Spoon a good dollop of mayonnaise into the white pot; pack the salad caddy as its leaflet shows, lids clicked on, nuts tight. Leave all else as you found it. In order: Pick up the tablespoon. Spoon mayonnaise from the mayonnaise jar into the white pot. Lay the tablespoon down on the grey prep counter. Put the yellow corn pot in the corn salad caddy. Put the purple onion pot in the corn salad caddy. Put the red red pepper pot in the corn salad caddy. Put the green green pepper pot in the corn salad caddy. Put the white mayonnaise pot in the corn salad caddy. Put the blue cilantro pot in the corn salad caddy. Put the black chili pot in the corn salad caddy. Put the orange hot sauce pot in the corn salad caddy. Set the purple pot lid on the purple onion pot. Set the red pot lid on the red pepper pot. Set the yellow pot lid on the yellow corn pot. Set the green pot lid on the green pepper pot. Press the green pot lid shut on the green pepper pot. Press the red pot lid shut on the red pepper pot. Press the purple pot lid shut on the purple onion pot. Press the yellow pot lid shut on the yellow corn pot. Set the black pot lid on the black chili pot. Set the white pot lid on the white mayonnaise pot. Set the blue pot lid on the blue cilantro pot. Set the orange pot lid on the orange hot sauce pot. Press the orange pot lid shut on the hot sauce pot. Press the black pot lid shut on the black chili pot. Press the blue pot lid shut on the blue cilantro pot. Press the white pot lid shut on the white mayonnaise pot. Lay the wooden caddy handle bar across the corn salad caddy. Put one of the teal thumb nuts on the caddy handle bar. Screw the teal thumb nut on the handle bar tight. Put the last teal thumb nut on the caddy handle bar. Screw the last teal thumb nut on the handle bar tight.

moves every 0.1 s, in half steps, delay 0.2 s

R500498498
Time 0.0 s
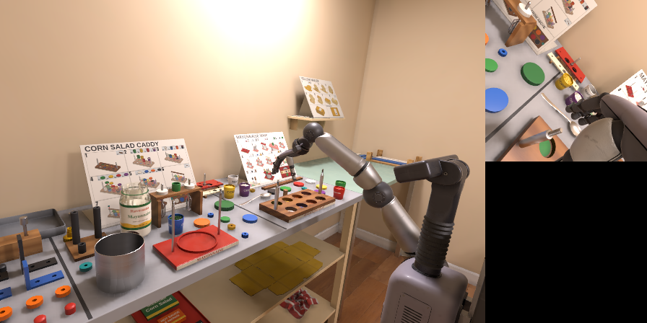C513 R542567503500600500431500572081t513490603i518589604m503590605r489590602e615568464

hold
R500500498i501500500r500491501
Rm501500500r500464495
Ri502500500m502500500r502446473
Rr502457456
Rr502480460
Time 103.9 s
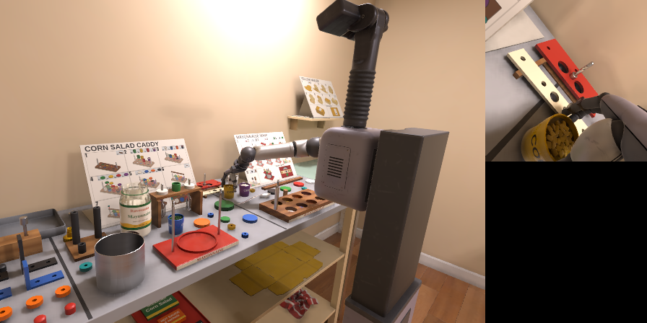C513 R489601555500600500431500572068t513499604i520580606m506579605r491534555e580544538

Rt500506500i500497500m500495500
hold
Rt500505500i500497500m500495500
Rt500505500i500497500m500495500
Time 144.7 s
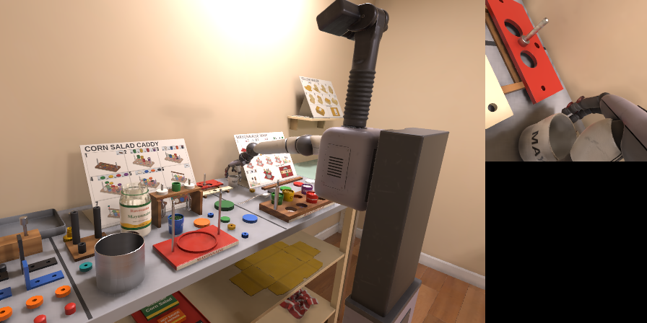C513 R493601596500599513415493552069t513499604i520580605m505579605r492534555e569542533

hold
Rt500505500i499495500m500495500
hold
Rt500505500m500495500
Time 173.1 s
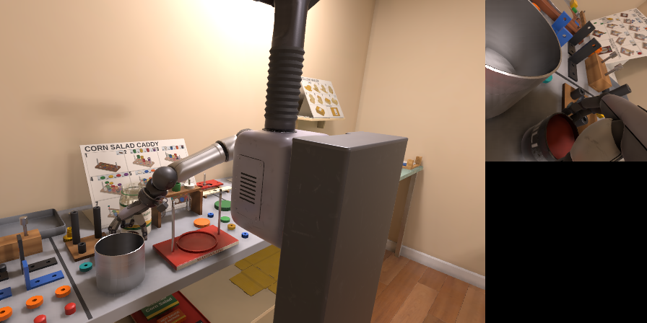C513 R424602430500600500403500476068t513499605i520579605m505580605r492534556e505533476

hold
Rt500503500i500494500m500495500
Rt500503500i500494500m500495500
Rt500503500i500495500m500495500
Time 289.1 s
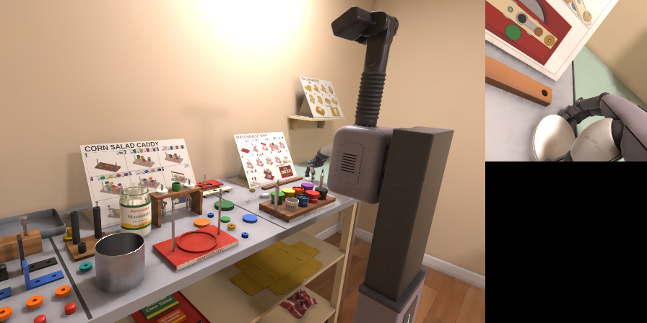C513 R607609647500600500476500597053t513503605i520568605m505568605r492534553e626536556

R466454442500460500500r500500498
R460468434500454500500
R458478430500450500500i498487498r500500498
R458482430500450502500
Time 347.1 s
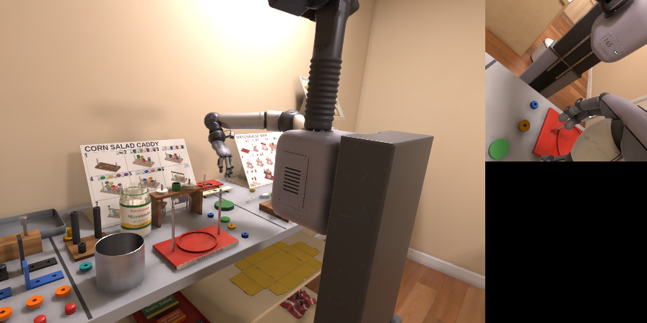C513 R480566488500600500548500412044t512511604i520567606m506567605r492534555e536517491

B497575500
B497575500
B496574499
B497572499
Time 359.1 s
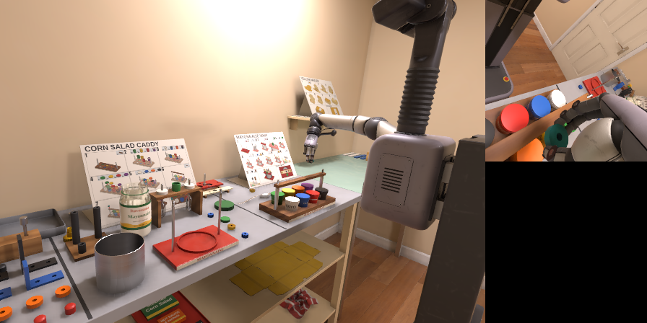C513 R585562558500600500454500411021t514521604i520556605m506555605r492536547e637518522

B495465500
R498498496 B496471500
B496477501
Rt501520494 B497482500
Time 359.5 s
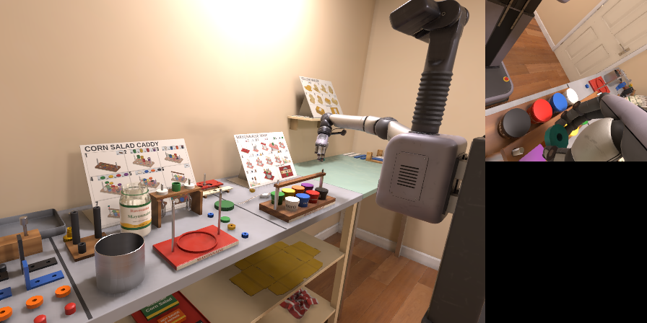C513 R599562568500600500454500411021t514521604i519556605m506555605r492536547e650518531

B498487500
hold
hold
hold
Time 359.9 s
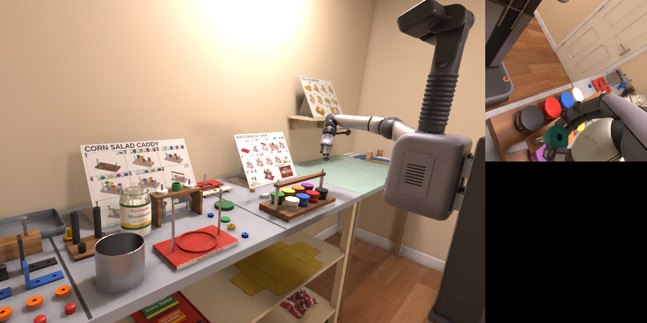C513 R604562571500600500454500411022t513521604i519556605m506555605r492536547e654518534

hold
hold
R502500498
R496510494
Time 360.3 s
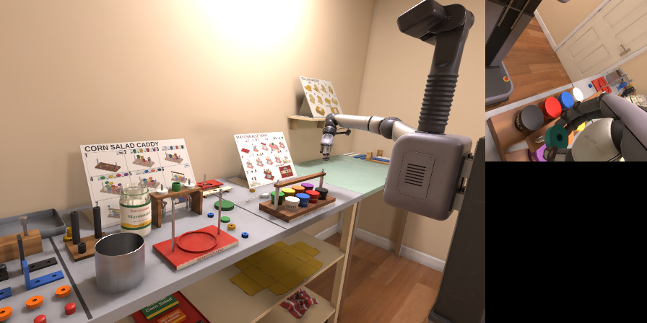C513 R603562571500600500454500411022t513521604i519555605m506555605r492536547e654518534

R488520488
R484530484
R484534484
R486536484
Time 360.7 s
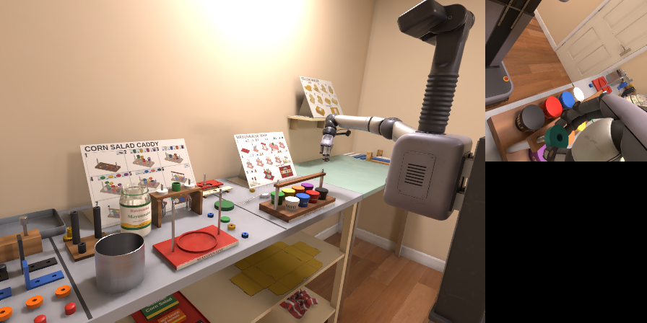C513 R603564570500600500454500411022t513521604i519555605m506555605r492536547e654519534

R488534486
R492532488
R494532492
R498530496
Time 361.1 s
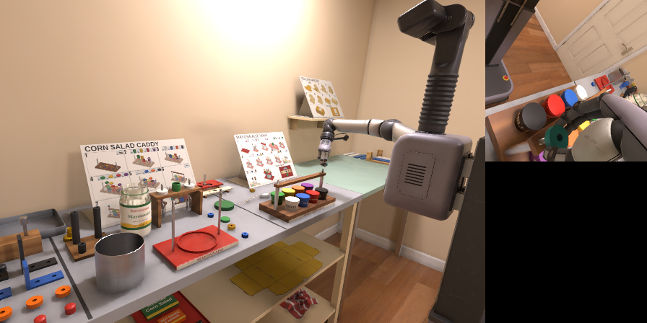C513 R600570568500600500454500411022t513521604i519555605m506555605r492536547e655521534

R498526496
R500524498500498500500
hold
hold
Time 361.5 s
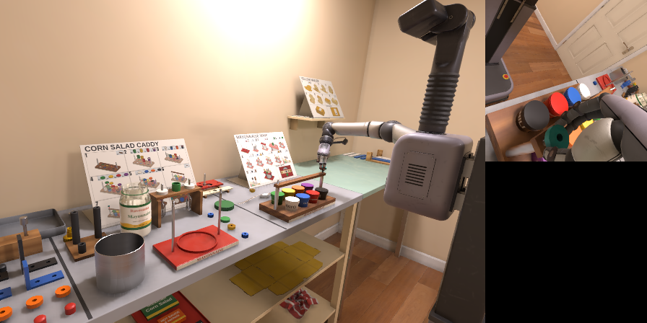C513 R600574568500600500454500411021t512521604i519555605m506555605r492536547e655523534

R502502500500500500500
R502502500
hold
R502502500500522500500
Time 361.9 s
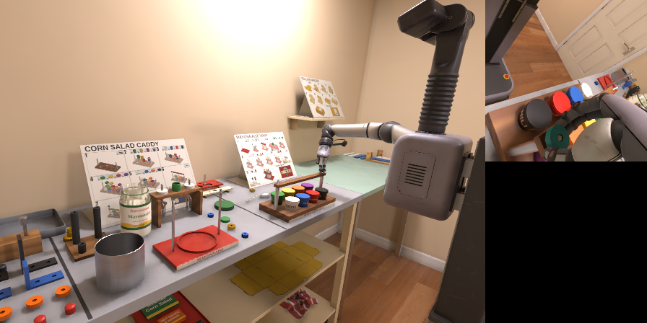C513 R600575568500600500455500411021t512521604i519555605m506555605r492536547e654523535

R502502500500562498500
R502502500500602498500
R502502500500624500500
R502502500500634500500e624504468
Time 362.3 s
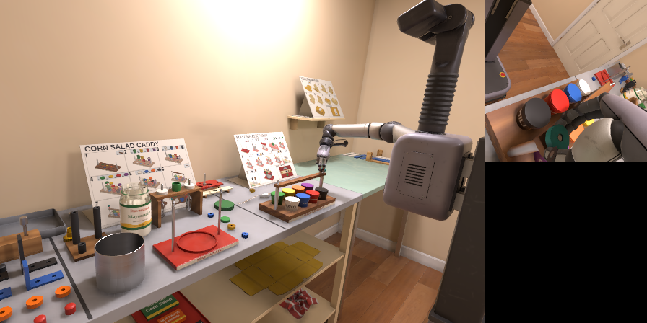C513 R600575568500600500440500420021t512521604i519555605m506555605r492536547e662522534

R502502500500636502500
R502502500500634502500
R502502498500628504500
R502502498500624504500
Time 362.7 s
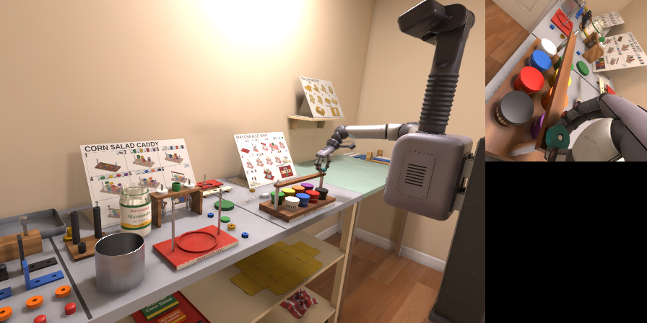C513 R600575568502600500402502479021t511522604i519556605m506555605r492536547e680522529

R502502498500620502500
R500502498500620502500
R500502498500624502500e490490504
R500502498502630500500
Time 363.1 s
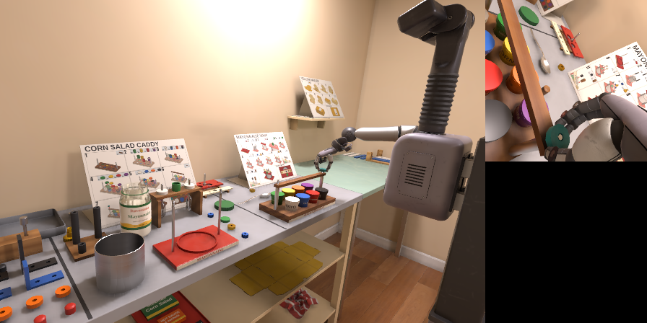C513 R600575568501600499411501546021t511522604i519556605m506556605r492536547e686522525

R502502498502634500500
R502502498502638500500e422464528
R502502498504638500500
R500502498504638500500
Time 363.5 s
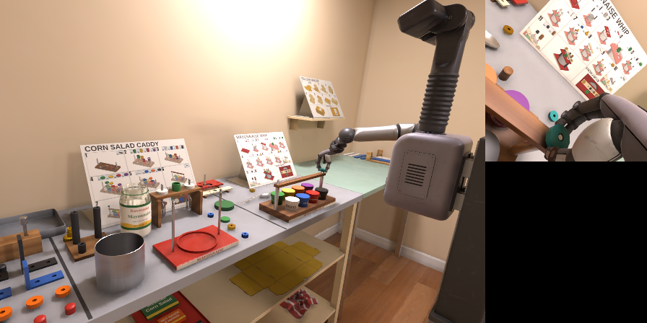C513 R600575568501600498462502592021t511522604i519556605m506556605r492536547e679517528

R500502498502638498500
R500502498502638498500e380486518
R500502498502638498500
R500502498500632498500e392496504
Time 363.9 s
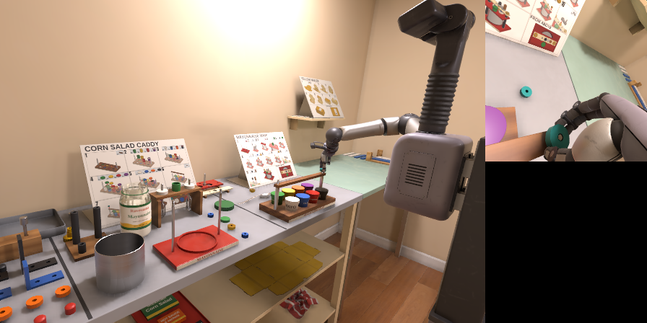C513 R600575568499600499536501593021t512521604i519555605m506555605r492536547e662512532

R500502498500600498500
Rt505521494i499490497m499491497
hold
hold
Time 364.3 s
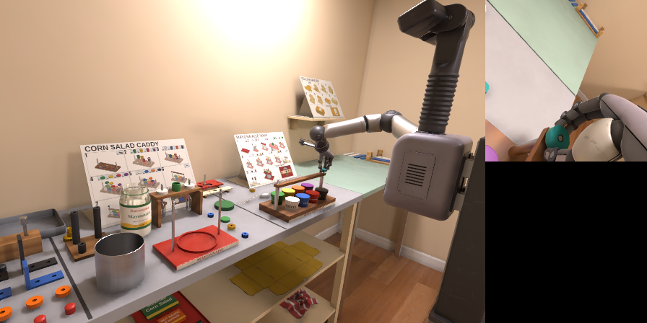C513 R600575568500600499585501552021t511521604i519555605m506555605r492536547e648512532

hold
hold
Rt502512497i499494498m500495498
R498502498500494500500t500501500i500499500m500499500
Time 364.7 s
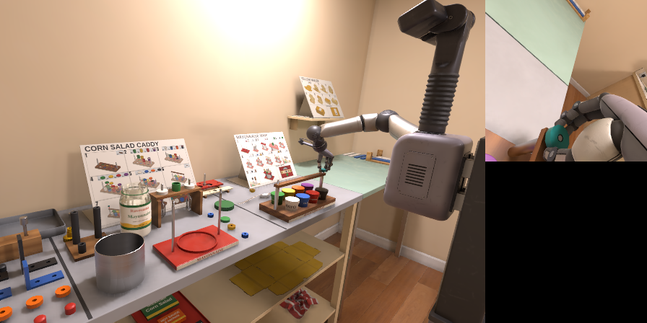C513 R600575568500600499588500547021t512521604i520555605m505554605r492536547e647512532

R498500498500458500500t500499500i500501500m500501500
R498500498500418500500t500498500i500503500m500503500
R498498498500386500500t500497500i500504500m500504500
R498498498500372500500t500494500i500507500m500508500r500499502e604502492
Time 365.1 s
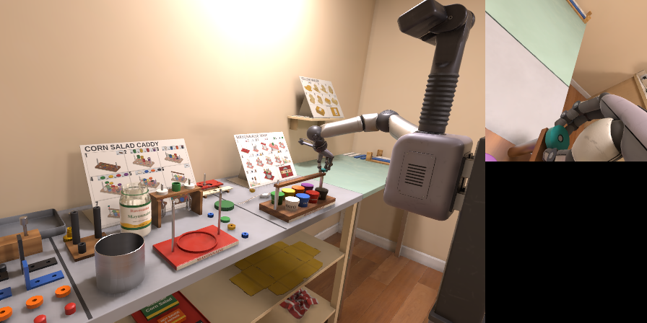C513 R600576568500600499583501556025t512519604i520556605m505556605r492536547e651511532

R500496496502368500500t501494500m500507500r500499504
R500494496502366502500t501497500r500498505
R500494494502364502500t501500500i500502500r500499505
R498494496500364500500r500499504
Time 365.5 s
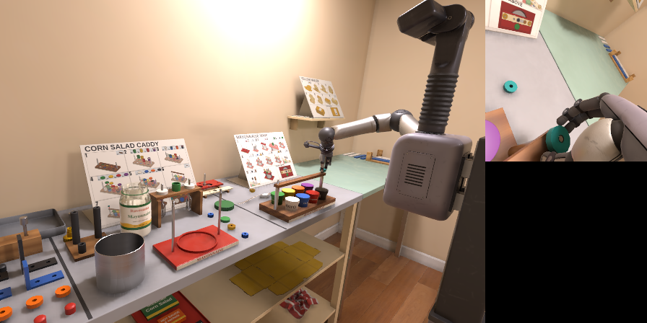C513 R600576568500600499528501596037t512513604i520563605m505563605r492535550e668512530

R498496496502364500500r500500503
R498496498502366500500r500500502
R498496498502370502500
R498496500502376502500
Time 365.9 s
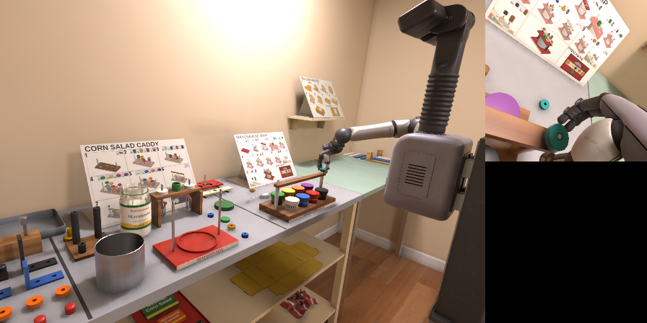C513 R600575568501600498454502589038t513514604i520564605m505564605r492534554e683518526

R498496500502380504500e506518500
R498498500502382504500
R498498500502378504500
R498498500500374502500
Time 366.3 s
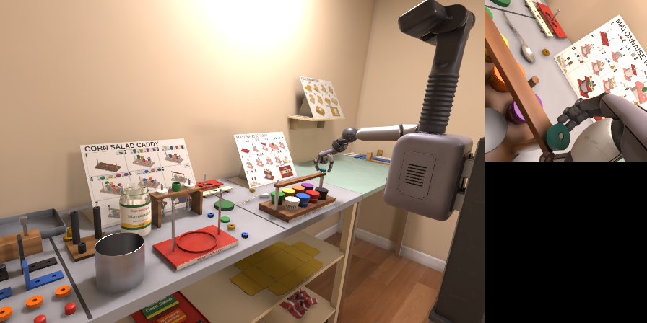C513 R600575568501600499408502540038t513514604i520564605m505564605r492534555e686521525

R496496498500368502500
R494494496500364504500
R494496494500362504500e384506534
R496496496498362504500
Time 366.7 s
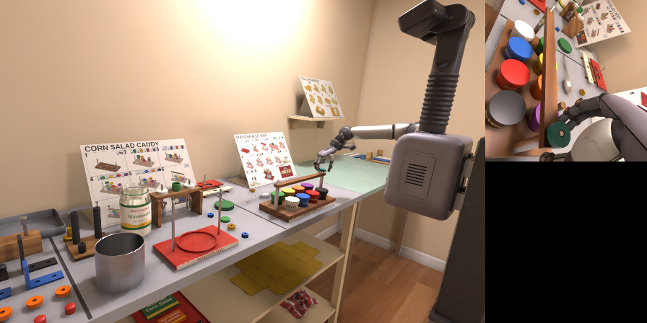C513 R601575568502600500404502472038t513514604i520564605m505564605r492534555e674520530

R496498496498382504500
R498496496498422502500
hold
hold
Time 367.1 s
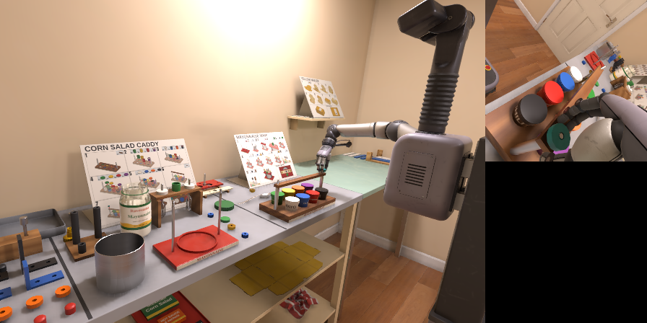C513 R600575568500600500446500416038t513514604i520564605m505564605r492534555e656521534

R502498496
hold
hold
hold
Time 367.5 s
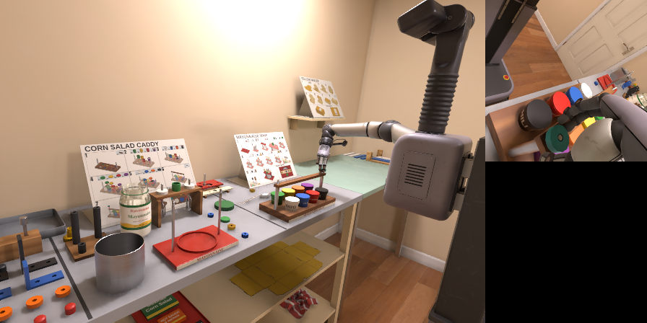C513 R600575568500600499455499411038t513514604i520564605m505564605r492534555e654522534

Rt500505500i500493500m500496500
R500498496i500491500
Rt500505500i500496500m500496500
Rt500504500i500496500m500496500
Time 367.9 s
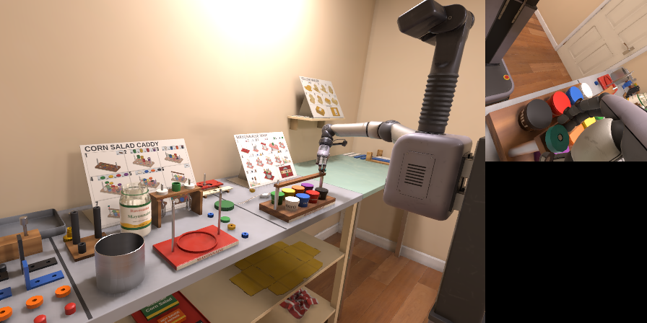C513 R600575568500600499455500411033t513516604i520561605m505563605r492534555e654521534

Rt500504500m500496500
Rt500499500m500496500
Rt500506499m500499500
R498498496500506500500t501517495i499493498m500495498r500500498
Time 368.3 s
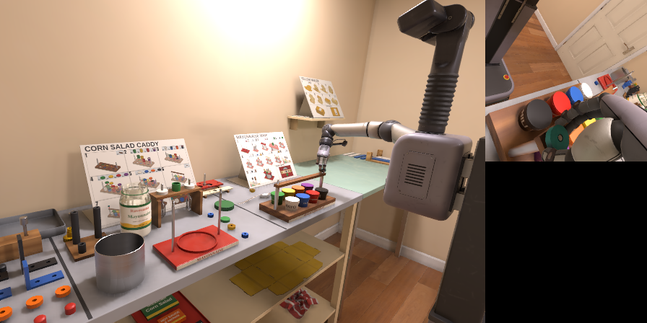C513 R600575568500600500455500411025t513519605i520557605m505558605r492534555e654521534

R498500498500542500500t502527490i498488496m500490495
R498498498500582500500t503528489i498487495m500489495r500500497
R498498498502614500500t503529488i498486495m500488495
R498498498500630500500t503529488i498485495m499487495r500500498
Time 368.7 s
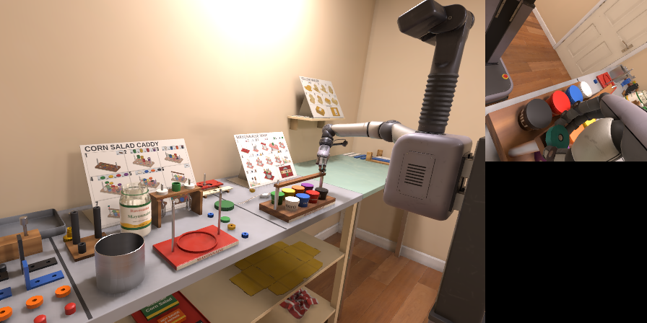C513 R600575568501600499445500416021t513522604i520556605m505556604r492534553e659521534

R498498498500634502500t502527489r500500498e618504466
R496498498500636502500t502525491i498487496m500489496r500500498
R496498500500630502500t502522492i498488496m500490496r500500498
R496498500500626504500t501520493i499489497m500491497r500500498
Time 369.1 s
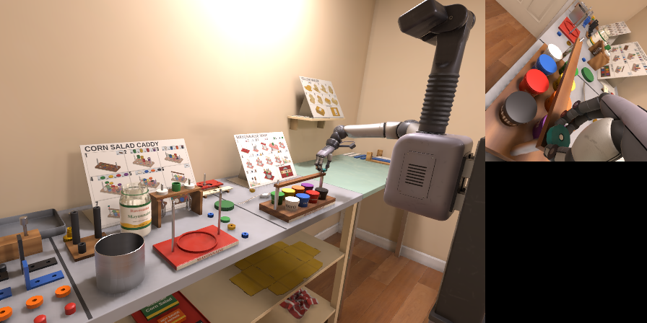C513 R600575568502600500404502471020t513523604i520556605m504556604r492534551e678520529

R496498500500620504500t501519494i499490497m500492497r500501498e540502480
R496498500500618502500t501518494
R496498502500622502500t502517494i498491497r500501499
R498498502502628500500t502517495
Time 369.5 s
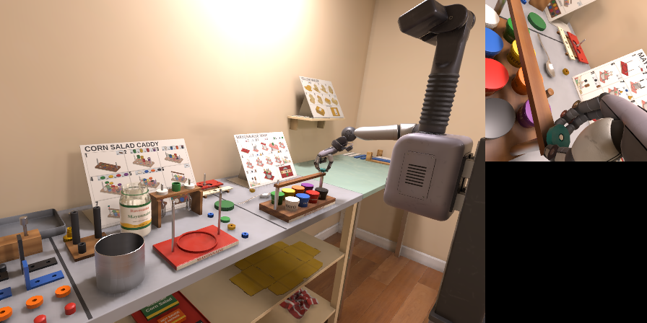C513 R600575567501600499411502546021t512523604i520556605m505557604r492535548e686520525

R498498502504632500500r500501499e450466518
R500498502504636500500t503519494
R500498502504638502500
R502498502504638502500t503521493i499490497m500491497
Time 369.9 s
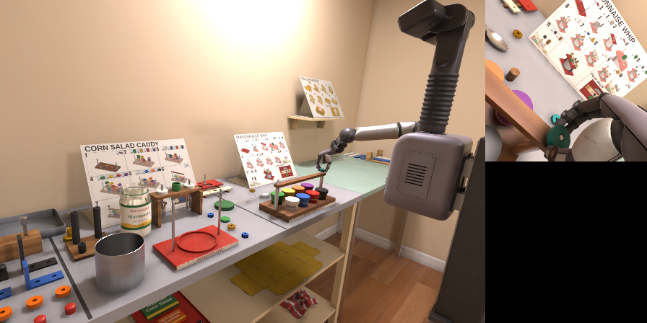C513 R599575568502600498454502589021t512522604i520556605m505557604r492535547e680515527

R502498502504638500500t503524491i498487496m500488496e384466520
R502498502502636500500t502525491
R502498500502636500500
R502498498500636500500t502524492i499489497m499491497
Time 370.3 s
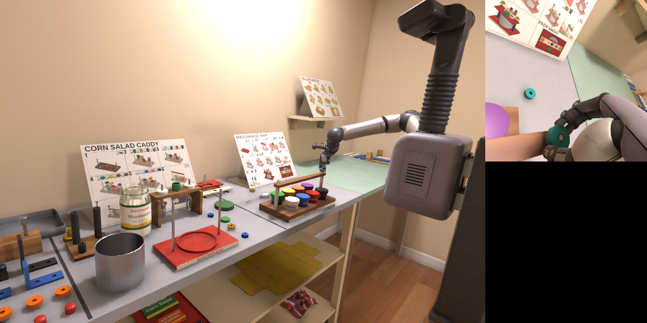C513 R600575568500600499528501596021t513522604i520555604m506556604r492536547e662509531

R502498498500618498500t502522493i499491498m499492497e410512504
R502498496500580498500t502520494i499492498m499493498
Rt503518495i498493498
Rt503516496i499494498m500494498
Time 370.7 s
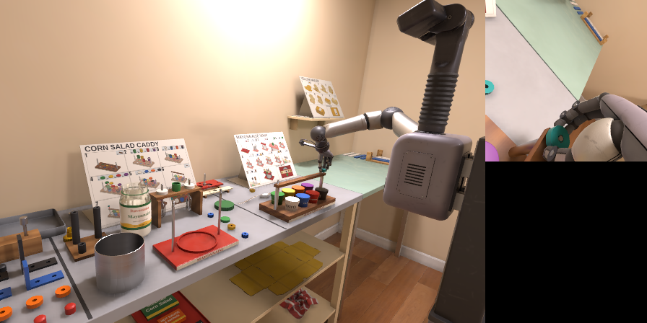C513 R600575568500600500584500555021t512521604i520554605m505556604r492536547e647509532

Rt503514496m500495498
Rt502513497i499495499m500496499
Rt501510498i499496499m500497499
Rt500504500i499498500m500499500
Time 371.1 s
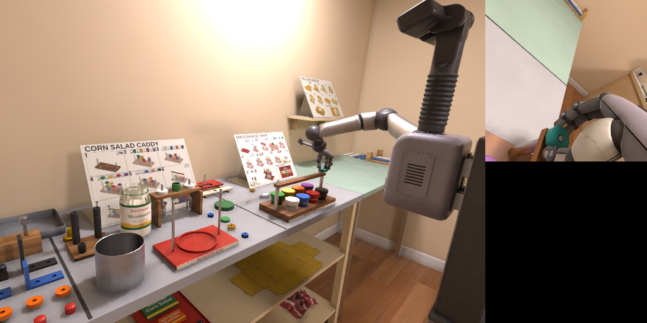C513 R600575568501600500589499545022t513521604i520555605m505556605r492536547e646510532

R502498498500494502500t500499500i500501500m500501500
R500498498500460502500t500498500i500502500m500502500
R500500498500422502500t500498500i500503500m500503500
R500498498500388500500t500497500i500504500m500504500e584490496
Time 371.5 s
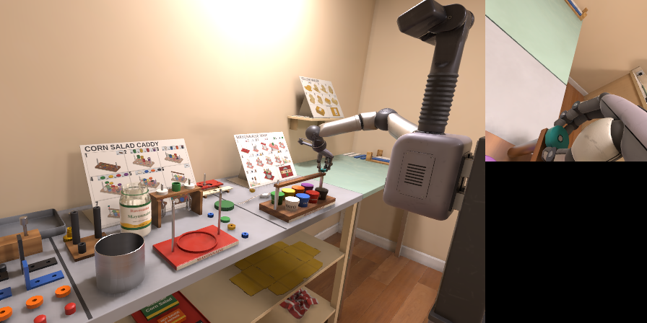C513 R600575568500600500588500547025t513519605i520556605m505557605r492536547e647509532

R500498496500372500500t499495499i500507500m500506500r500499503
R498498496500366500500i500506500m500505500r500498505
R496498496500364502500t500498500r500498506e620528486
R496498494500364502500i500502500r500499505
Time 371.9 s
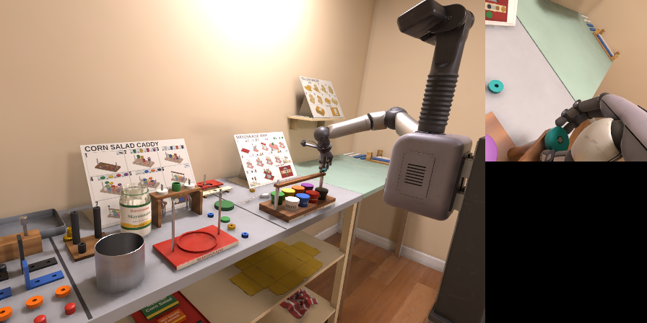C513 R600575568500600499539501592036t513514604i520562605m505563605r492535550e661508531

R498498494500364500500m500501500
R498496496502364500500t500501500r500500502
R498498496502366502500
R498498498502370502500
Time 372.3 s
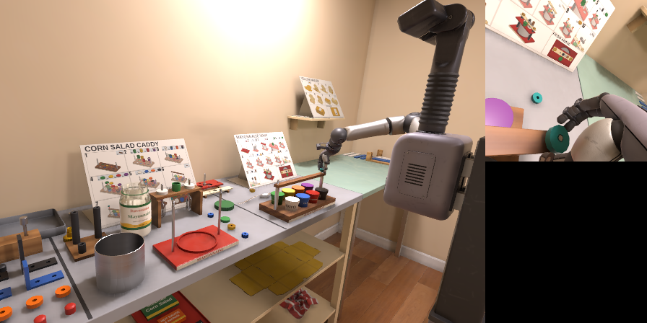C513 R600575568501600498474502597038t513513605i520564605m505564605r492534554e679515527

R498496498502374502500e530532490
R498496500502378502500
R498496500502380504500
R498496500502380504500
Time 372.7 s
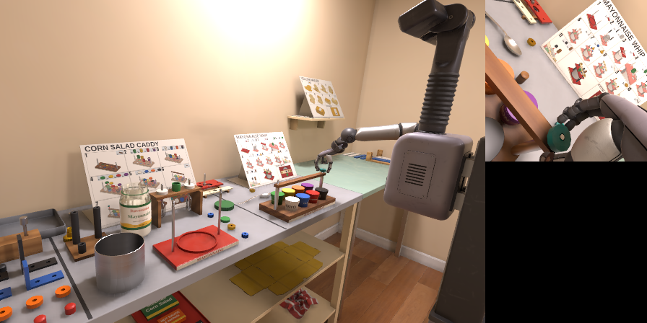C513 R600576567501600498417502556038t513514604i520564605m505565605r492534555e686520525

R498496498502374504500
R496496496500368504500
R496496496500364504500
R494496496498362504500
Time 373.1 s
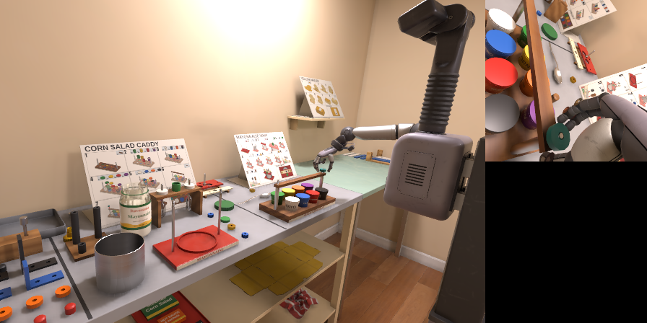C513 R600576568502600500400502492038t513514604i520564605m505565605r492534555e678520529

R496496496498362504500e372512528
R496496494498378504500
R498498494498418502500
hold
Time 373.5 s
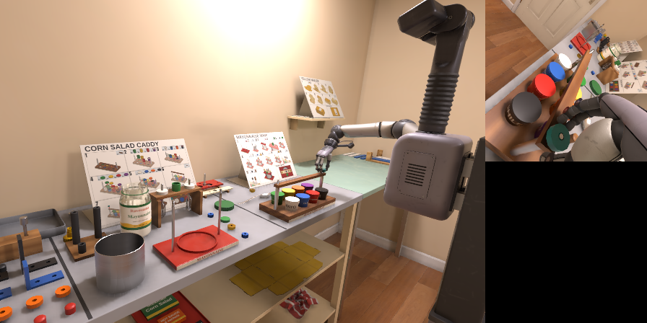C513 R600575568501600500433500426038t513514604i520564605m505565605r492534555e659521534

hold
R502498498502496500500
hold
hold
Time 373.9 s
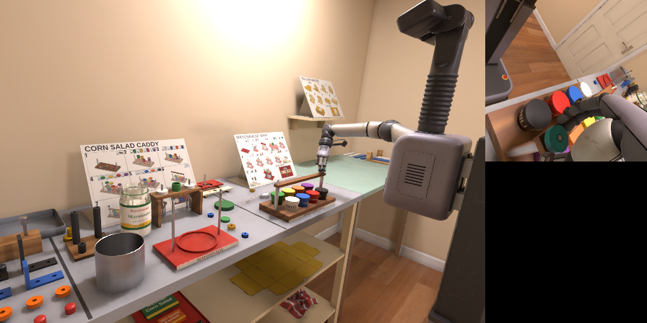C513 R600575567500600499455499411038t513514604i520564605m505565605r492534555e654521534

Rt500502500i500497500m500498500
Rt500505500i500495500m500495500
Ri500495500
Rt500505500i500495500m500495500
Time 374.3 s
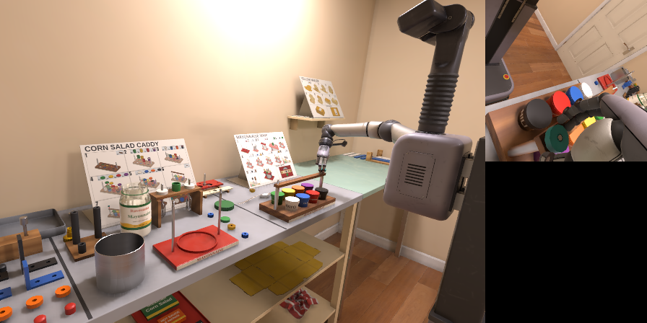C513 R600575568500600500455500411036t513515604i520563605m505564605r492534555e654521534

Rt500504500i500495500m500495500
Rt500504500m500495500
Rt500502500i499499500m500499500
Rt501512497i499495498m500496498r500500499
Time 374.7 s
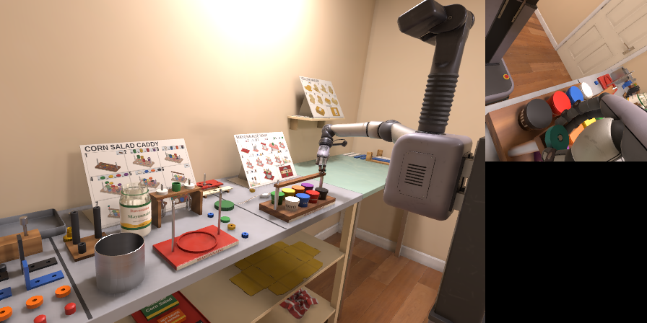C513 R600575568500600500455500411025t513519605i520557605m505558605r492534555e654521534

Rt502520493i498491497m500492496r500500497
Rt502522493i499490497m499491496
R500498496500502500500t502522493i499488497m499489497
R498496496500534500500t502523492m499489496r500500498
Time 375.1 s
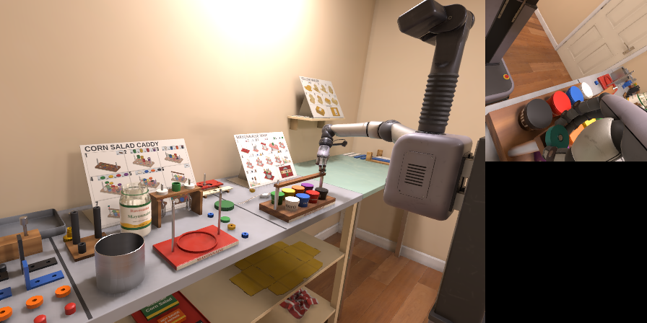C513 R600575568500600500455500411022t513522604i520556605m506556605r492534553e654521534

R498498498500574500500r500500498
R500498498500610500500t501521493i498491497m500491496r500500498
R500498498500628500500t501518494m500492497r500500498
R498498498500634500500t501516495i498492497m500492497r500500498
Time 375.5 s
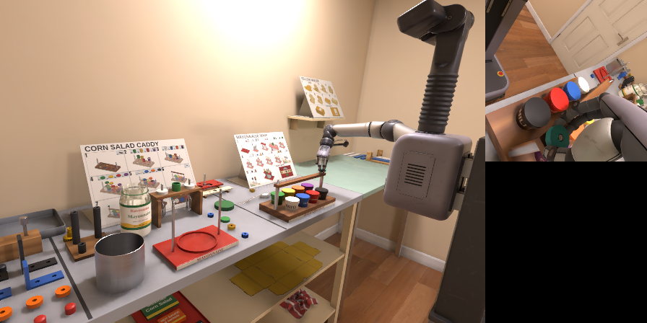C513 R600575568501600500430501429021t513522604i520555605m505556605r492534551e663520533

R498498498500636502500r500501498e610506462
R498498498500632502500i499491498
R498498500500626504500
R498498500500620502500t501517495m500491497r500501499
